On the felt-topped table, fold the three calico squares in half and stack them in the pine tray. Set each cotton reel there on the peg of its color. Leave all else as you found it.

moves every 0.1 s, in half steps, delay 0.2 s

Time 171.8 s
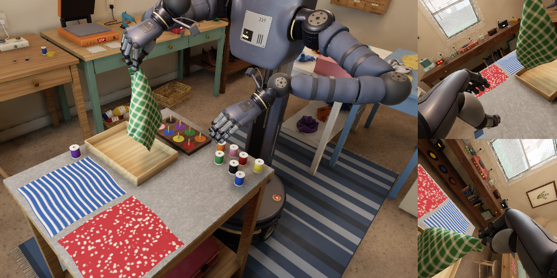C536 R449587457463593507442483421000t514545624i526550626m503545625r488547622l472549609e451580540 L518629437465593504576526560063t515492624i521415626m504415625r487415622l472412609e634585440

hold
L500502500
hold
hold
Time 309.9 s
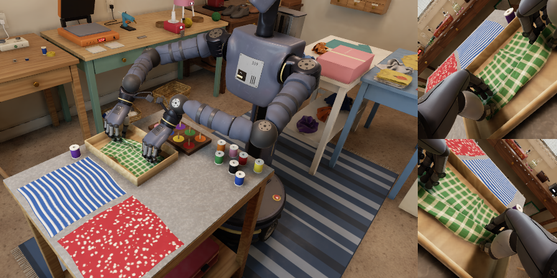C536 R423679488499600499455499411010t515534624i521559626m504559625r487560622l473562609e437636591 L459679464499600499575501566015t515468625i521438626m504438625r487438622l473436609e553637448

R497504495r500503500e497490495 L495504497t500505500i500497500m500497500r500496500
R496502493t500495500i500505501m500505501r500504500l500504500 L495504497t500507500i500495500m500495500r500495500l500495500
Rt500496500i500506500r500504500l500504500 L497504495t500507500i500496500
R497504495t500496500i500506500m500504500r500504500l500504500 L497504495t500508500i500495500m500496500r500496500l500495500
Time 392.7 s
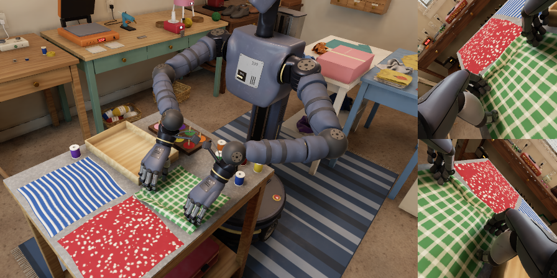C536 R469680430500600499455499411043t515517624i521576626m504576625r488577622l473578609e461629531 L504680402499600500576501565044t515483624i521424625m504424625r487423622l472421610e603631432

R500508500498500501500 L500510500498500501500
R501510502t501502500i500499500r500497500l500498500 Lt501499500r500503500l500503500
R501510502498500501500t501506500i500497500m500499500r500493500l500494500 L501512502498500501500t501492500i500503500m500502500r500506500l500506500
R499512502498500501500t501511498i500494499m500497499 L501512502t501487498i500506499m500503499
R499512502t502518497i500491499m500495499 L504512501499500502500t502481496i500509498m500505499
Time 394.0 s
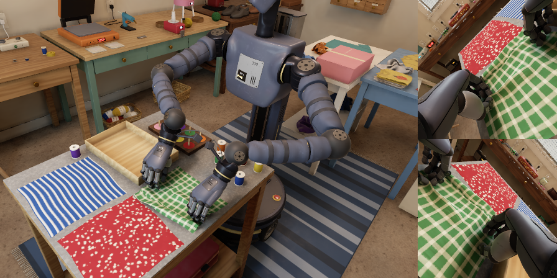C536 R470681432498600496455496411023t515531623i521567625m504569625r488567622l473569609e459631533 L505681403496600497577505564002t517455619i521440623m504435623r488435622l472432610e605632433

R503512505498500501500t500499502i500498501m500497501r500497500l500497500 L505508503t500495499i500506499m500504500r500503500
R503512505498500501500t500500501i500498500m500496500 L505508503498500501500l500502500
R500512506496500501500t500500501i500496500m500495500r500496500l499496500 L505508503497500503500t501494498i500507498m500504499r500503500l500502500
R500512506495500503500t500500501m500495500 L505508503497500503500t501493498i500509498r500503500l500503500
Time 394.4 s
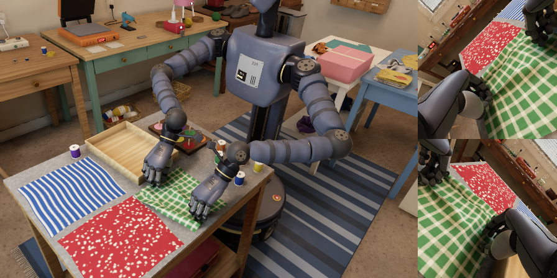C536 R471680432497600494455493411014t515534623i521563625m504565625r488563622l473565609e458631534 L506681404494600496577507564000t516454619i521440624m504439624r488439622l473437610e607632433

R500512506495500503500t501501500m500499500r500496500l500496500 L506508502497500503500m500503500
R501512504495500503500t501510497i500493498m500497499r500495500l500495500 L505508503497500503500r500502500l500502500
R501512504t502517494i499489496m500495498 L505510503497500503500t501493497i499511497m500502500r500502500l500502500
R501512504495500503500t503517493i499490496m500495498 L505510503t501492497m500503500r500502500l500502500
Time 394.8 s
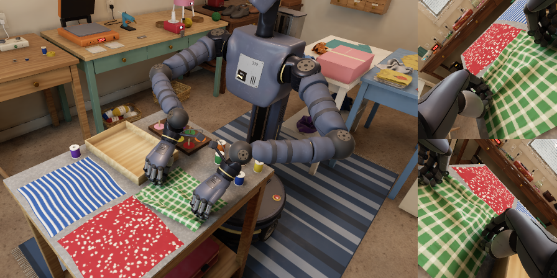C536 R471680433495599491455489411007t515538623i521559625m504560625r488559622l473561609e457632536 L506681405491599493576511564000t517452619i521440625m504442623r488442622l473440610e609632433

R498508506t502512495i499492497m500496498r500498500l499498500 L506508502498498501500i499512496m500503499r500502500l500502500
R498508506498502501500i500492497m500497499l499498500 L506510502r500502500l500502500
L504508501500500500500t501491496i499513496m500503499
Rt502510496i500491497m500498500r500499500
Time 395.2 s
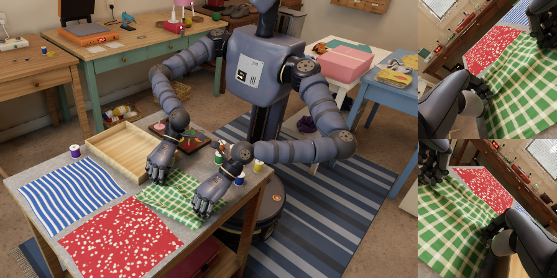C536 R472681434494599487456486411000t515547620i520555624m504556623r488555622l473557609e456633537 L507681405489599491576514564000t516452620i521440625m504444624r488444622l473442610e611633434

Ri499490497r500499500l499499500
Rt502510496r500499500l499498500 Lm500503499r500501500l500501500
R500504500500500500500t503511495i499490496m500497499r500498500 L500504500500500500500t501490496i499513495
Ri499489496
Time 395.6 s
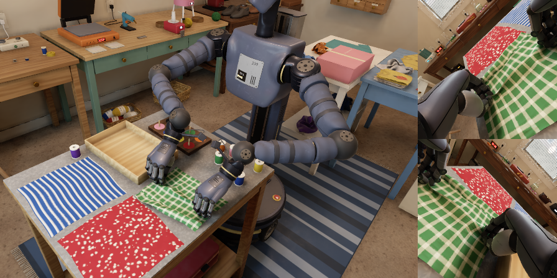C536 R472681434493599487455485412000t515547621i521555625m504555624r488553622l473555609e456633538 L507681405488599491576515564000t516452620i521440626m504444624r488446622l472444610e612633434

R498504499l500499500 Lm501503499r500501500
Lm501504499l500501500
Rt503512495 Li500514495
hold
Lm500504498
Rt501496504i500497501m500498502r500495500l500495500 Lt501490495
R500504500502500499500t501489504i500503501m500503502r500506500l500503500 L498504499501500498500
R499504498509500496500t501490502l500505500 L497504497506500491500t500495499i498511497m500502499r500499500l500499500
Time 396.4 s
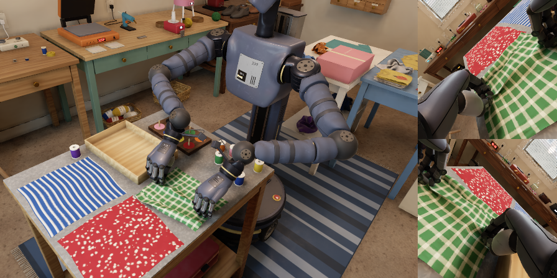C536 R472681434493599487455485412000t514547621i521554625m504554623r488552622l473554609e456633538 L507681405488599490576515564000t517452620i522441626m504445625r488447622l472446610e612633434

R497506495515500492500t501488501i500503499m500504500l500506499 L495504495512500487500t499507503i499504499m500498501r500495500l500495500
R500506494512500493500t500486502i500503500m500504500r500505500l500506500 L497504495509500490500t498513504i499500500m500496501r500493500
R500506494507500496500t500485502i500504500m500505500r500504500l500507500 L499506496504500493500t499517503i500497499m500493501r500492500l501494500
R501506496504498499500t500484502i500504500m500506500r500505500l500506500 L499506498t499513502l500494500
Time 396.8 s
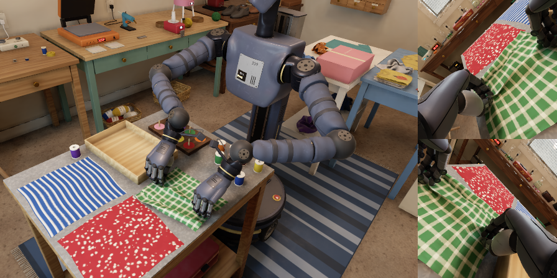C536 R471681434496600492455491411000t515542623i521557626m504556625r488557622l473557609e457632536 L507680405493600495576509564000t516453621i521441626m504445624r488446622l472444610e609632433

R501508498t500484501i500504499r500505500l500505500 L499506498503502497500t499513502i500495500m500496500r500496500l500494500
R501508498502500499500t500485501i500504500m500503500r500504500l500504500 L499506498t499513501i500496500m500497500r500496500l500495500
R501508498t500485501i500506500m500504500r500505500l500506500 L499508498t499515501i500496500m500495500r500495500l500495500
R501508496502500499500t501487501 L499508498t500514501i500496500r500496500l500496500
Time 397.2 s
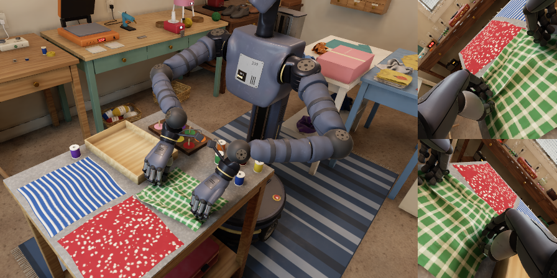C536 R471680433497600495455495411016t515531624i521561625m504563625r488563622l473564609e458631534 L506680404496600497577505564012t515465623i521438625m504438625r488438622l472436610e607631433

Rt501487501i500505500m500505500r500505500l500505500 L501508498501500498500t500515501i500495500m500495500r500495500l500495500
R501508498 L501508496t500513501
R501508496502498501500t501489500i500504500m500505500r500505500l500504500 Lt500513500i500495500m500495500r500495500l500495500
Rt500491500i500503500 L499508498t500511500
